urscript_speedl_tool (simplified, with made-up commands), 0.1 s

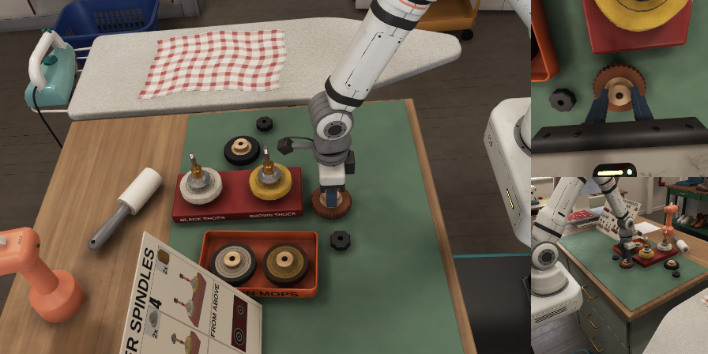R 47 855 668, 0 100 0, 2 0 100, 33. Base. Camera 903, -8 76 65, 99 10 0

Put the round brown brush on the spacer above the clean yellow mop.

speedl(in_tool([0.000, -0.002, -0.077, 0.00, 0.00, 0.00]), a=5)
rq_move(254)
set_base([0.000, 0.000, 0.00])
